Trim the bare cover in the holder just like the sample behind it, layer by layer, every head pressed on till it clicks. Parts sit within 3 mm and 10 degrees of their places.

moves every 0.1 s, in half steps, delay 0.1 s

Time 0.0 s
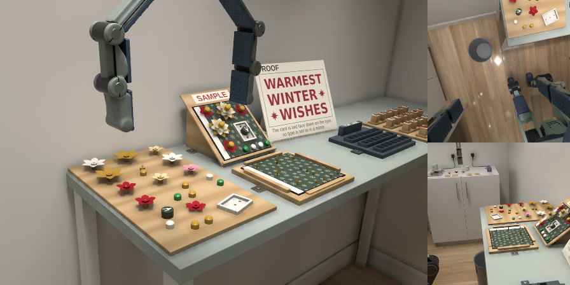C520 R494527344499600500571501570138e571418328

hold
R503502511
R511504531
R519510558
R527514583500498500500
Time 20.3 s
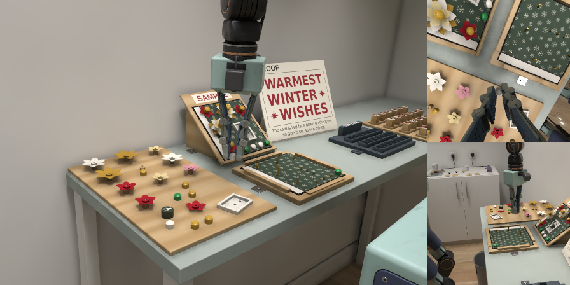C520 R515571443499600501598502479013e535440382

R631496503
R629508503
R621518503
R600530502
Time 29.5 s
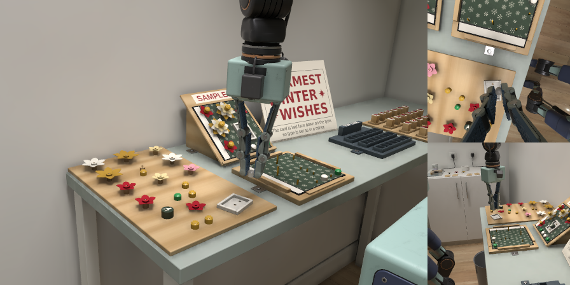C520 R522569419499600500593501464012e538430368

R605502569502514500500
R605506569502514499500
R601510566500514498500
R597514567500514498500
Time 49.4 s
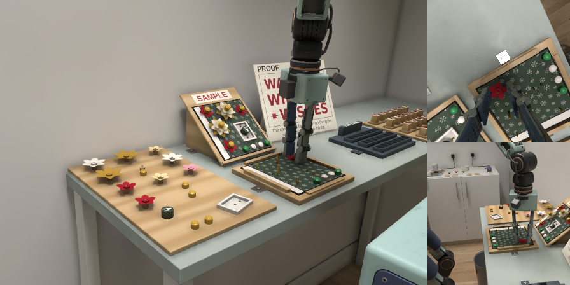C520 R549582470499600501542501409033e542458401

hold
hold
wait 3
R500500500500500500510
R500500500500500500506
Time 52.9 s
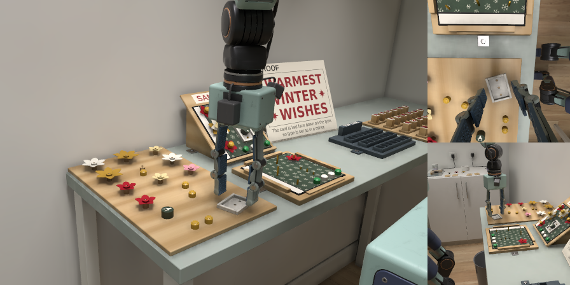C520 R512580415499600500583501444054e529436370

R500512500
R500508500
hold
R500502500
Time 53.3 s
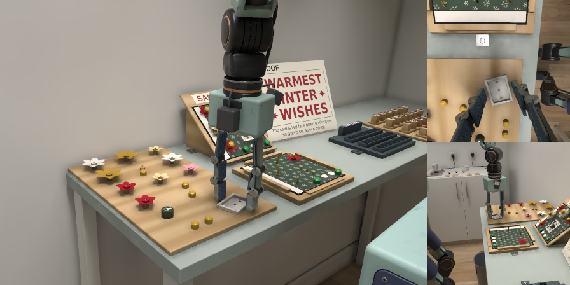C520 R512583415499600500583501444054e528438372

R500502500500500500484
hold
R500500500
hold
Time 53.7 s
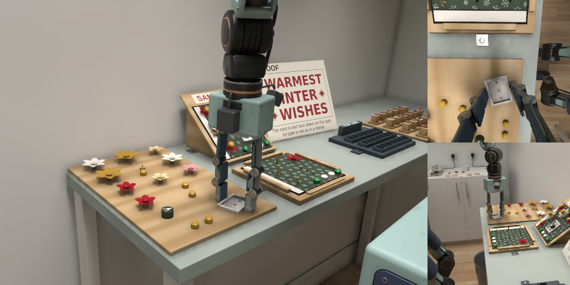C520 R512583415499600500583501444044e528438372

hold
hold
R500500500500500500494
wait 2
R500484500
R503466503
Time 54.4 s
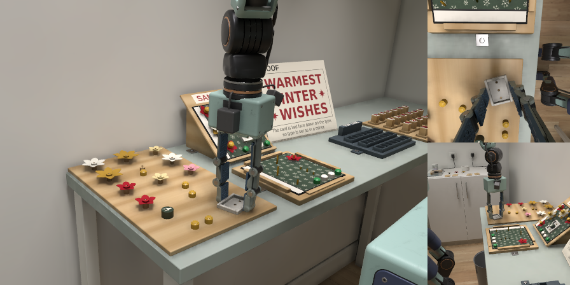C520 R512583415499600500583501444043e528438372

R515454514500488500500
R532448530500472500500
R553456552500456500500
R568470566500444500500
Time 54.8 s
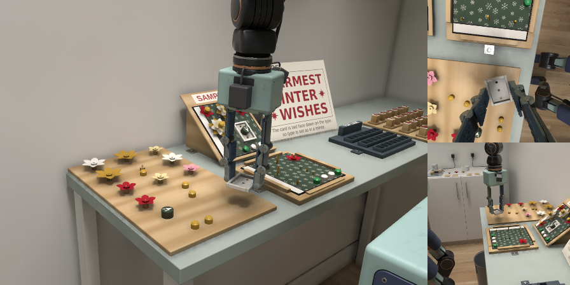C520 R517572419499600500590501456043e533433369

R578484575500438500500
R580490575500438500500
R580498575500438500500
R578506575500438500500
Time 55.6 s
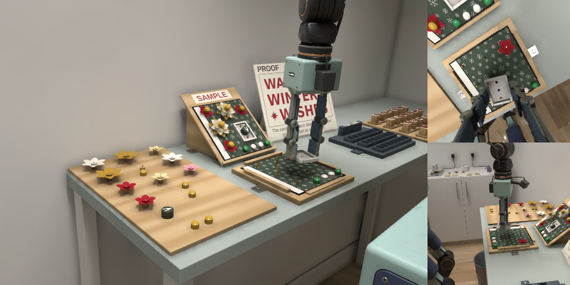C520 R550572451499600500589501545043e557439389

R517532516502466500500
R505522505502480500500
R500512500500490500500
hold
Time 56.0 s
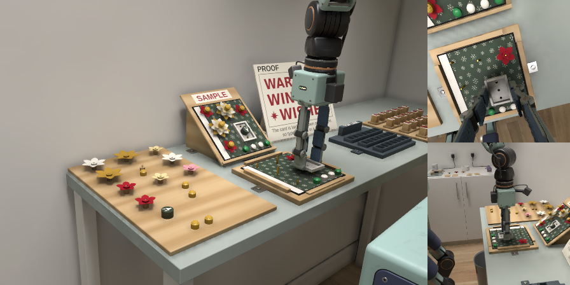C520 R553578454499600500577501564043e561444395

hold
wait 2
R500502500
R500504500
R500506500
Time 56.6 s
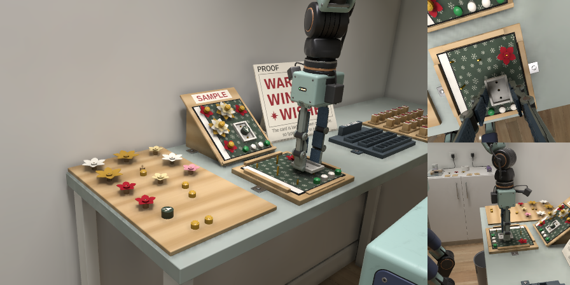C520 R553579454499600500576501565043e561444395

R500508500
R500508500
R500506500
R500506500
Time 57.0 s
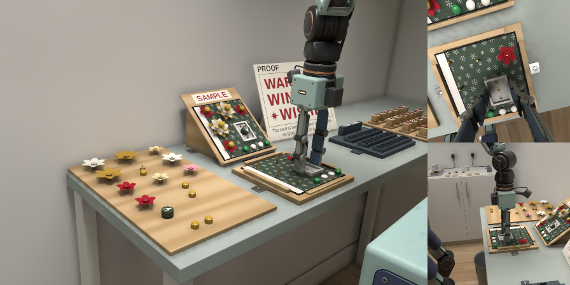C520 R553581454499600500576501565043e561445396

R500506500
R500506500
R500500500
hold
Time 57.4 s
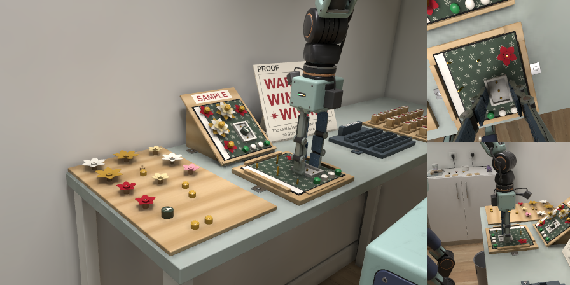C520 R553581454499600500576500565043e561446397

hold
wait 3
R500500500500498500510
R500500500500498500507
hold
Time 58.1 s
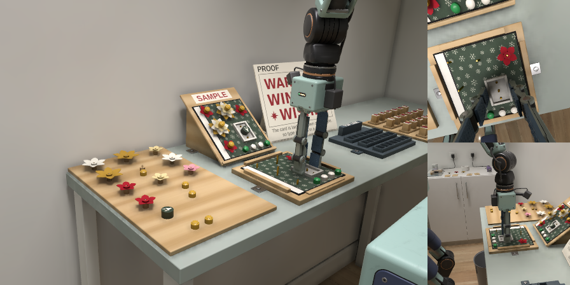C520 R553581454499600500576501565046e561446397

hold
R500498500
R498482500
R491464496500500500494
R462458478500498500500
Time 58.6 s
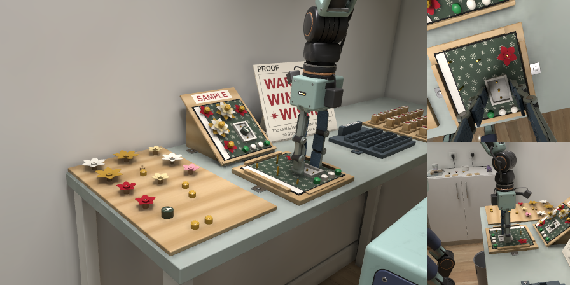C520 R553580454499600500576501565050e561445396

R427462461500492500500
R403472449500488498500
R391478442500484500500
R387486439500482500500
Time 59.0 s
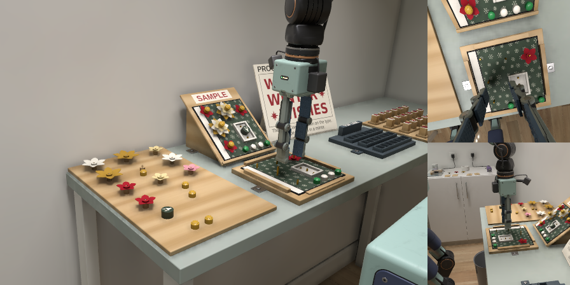C520 R539572446499600501572500569044e555438388

R387492439498480500500
R385496439498480500500
R387498439500482502500
R388502437500482502500
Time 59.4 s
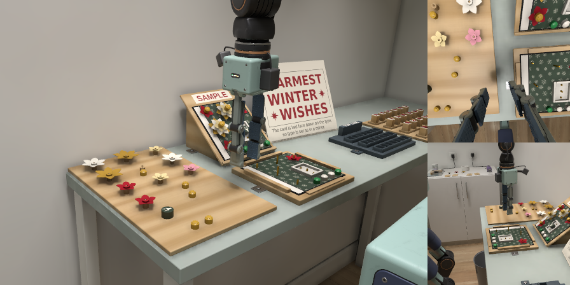C520 R514570433500600500561500579044e544436381

R387506439500482500500
R389512440500480500500
R393514443500480502500
R409518451500484502500
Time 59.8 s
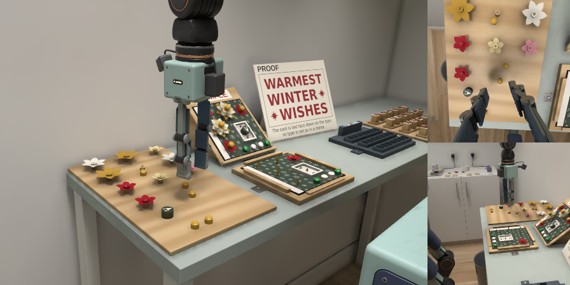C520 R490571419500600500549500587044e532438376

R427522461500486500500
R452524476500490500500
R476520488500494502500
R491512494500496502500
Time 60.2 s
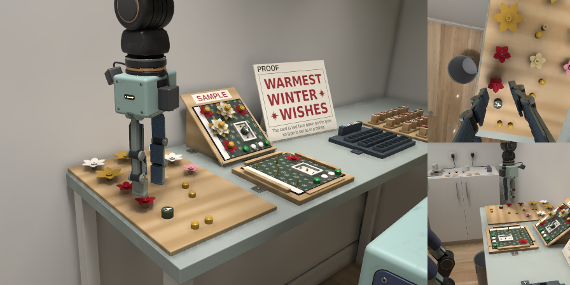C520 R473575411500600500540500592044e523443374

hold
R500500500
hold
hold
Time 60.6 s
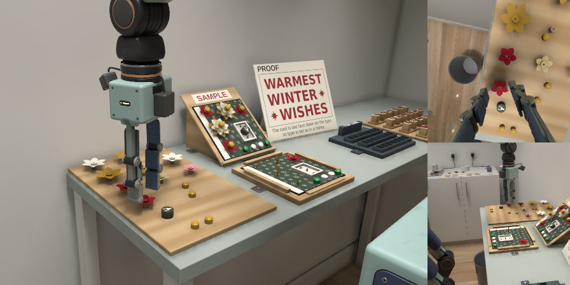C520 R472577410500600500538500592044e522444375

hold
R500510500
R500518500
R500518500
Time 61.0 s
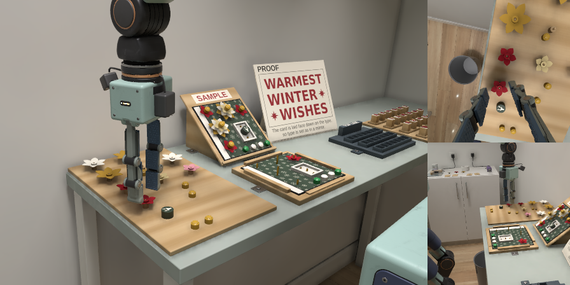C520 R472577410499600500539500592044e522444375

R500510500
R500504500
R500502500
R500500500500500500485
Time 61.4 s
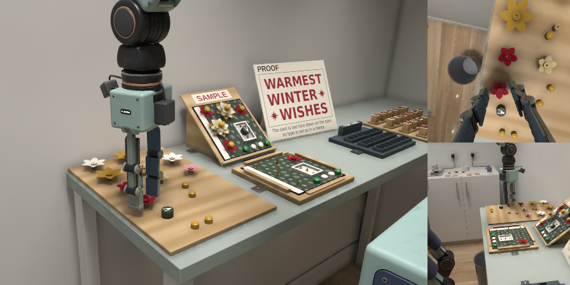C520 R472580410499600500539500592044e521446376

R500500500
hold
hold
hold
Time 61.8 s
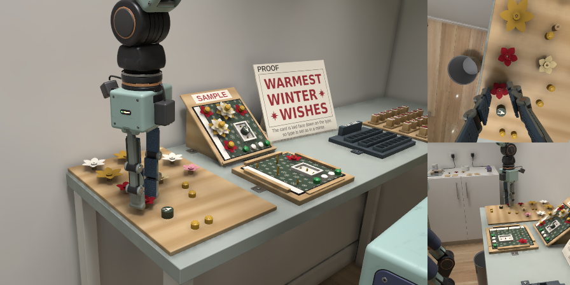C520 R472580410499600500539500592034e521446376

R500500500500500500494
hold
hold
R502484500
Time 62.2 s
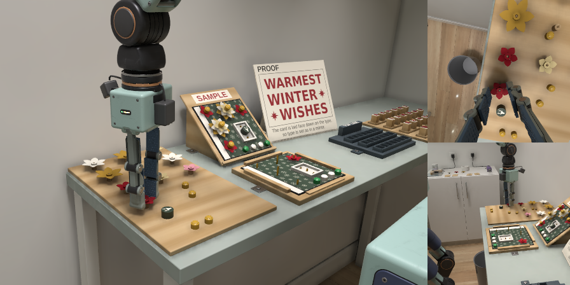C520 R472580410499600500539500592033e521446376

R507466504
R532458512500494500500
R563462522498484500500
R587470532498476500500
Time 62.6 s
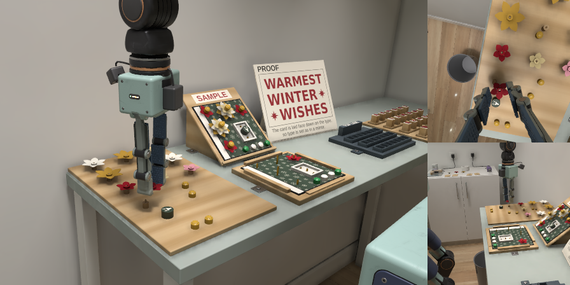C520 R477573412499600500535500594033e525442374

R602480537498470500500
R606488538500466500500
R606492538500466500500
R608496539500466500500
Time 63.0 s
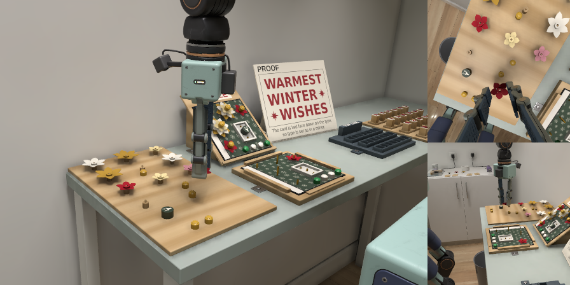C520 R500569420499600500512500599033e539435377

R610500539499466498500
R607504541500466498500
R609508541500464498500
R604512538500464500500
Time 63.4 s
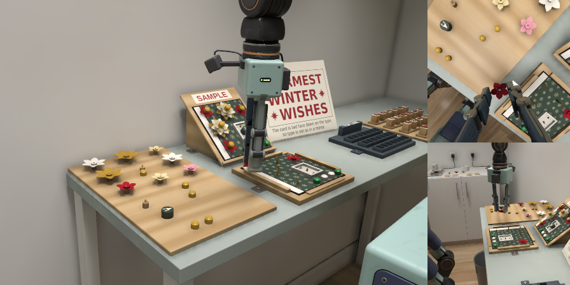C520 R524570429499600500486500599033e554433381

R595518534500466500500
R576524527500470498500
R555530520500474498500
R530530512500480498500
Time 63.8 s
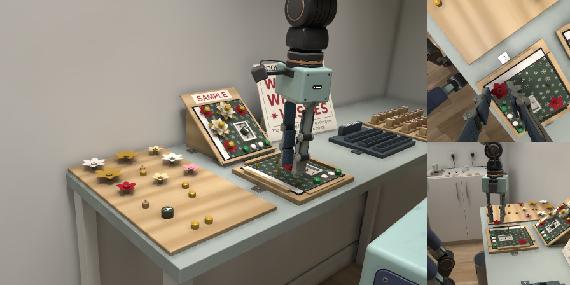C520 R542574436500600500463500593033e566435386

R509524504502488500500
R500512500
hold
hold
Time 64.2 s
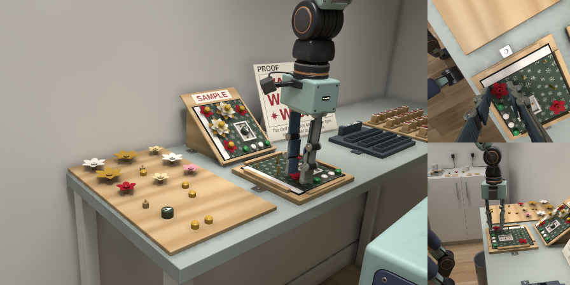C520 R545578437499600501455499590033e568438390

hold
R500502500
R500504500
R502506500500498500500
R502506500
R500506500
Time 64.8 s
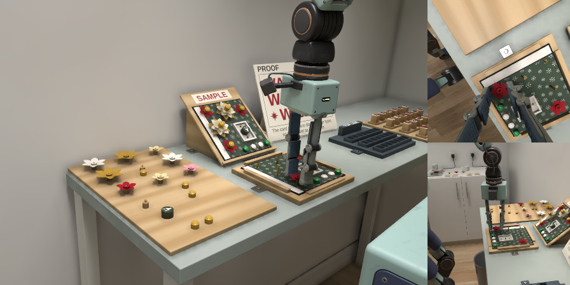C520 R545579437499600501455499589033e568438390

R500508500
R500510500
R500510502
R500508502
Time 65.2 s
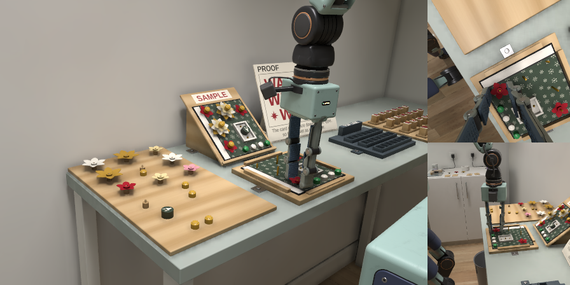C520 R545581437499600501455499589033e568439391

R500506500
R500500500
hold
hold
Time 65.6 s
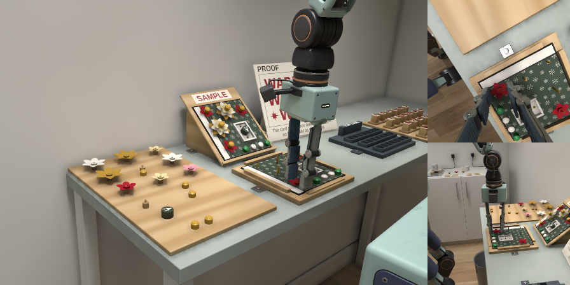C520 R545582437499600501455499589033e568440392

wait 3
R500500500500500500510
R500500500500500500506
hold
hold
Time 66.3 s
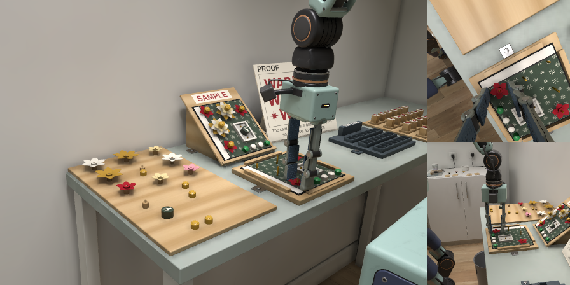C520 R545582437499600501455499589040e568440392

hold
R498488500
R496470499500500500504
R474460496500508500500
R442458492500520498500
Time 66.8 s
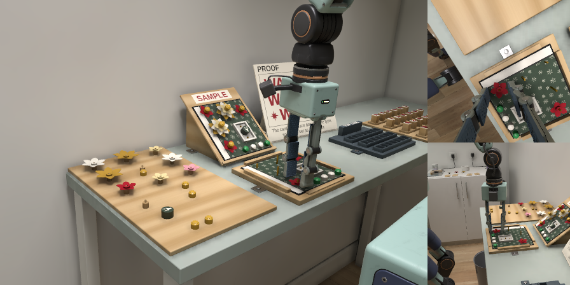C520 R545579437499600501455499589043e568438390

R410464488500536498500
R393474484498548500500
R383482482498556500500
R381490483500558500500
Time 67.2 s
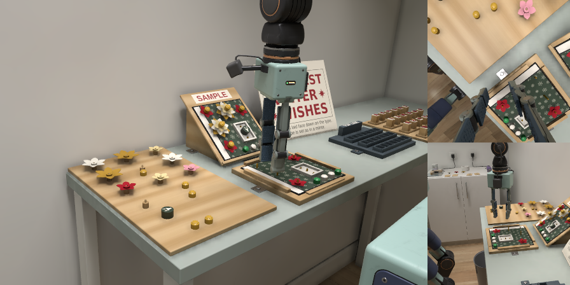C520 R527571434500600500478500598044e558435385

R379494483502560500500
R383498482500558500500
R379502481500558502500
R379506483501558502500
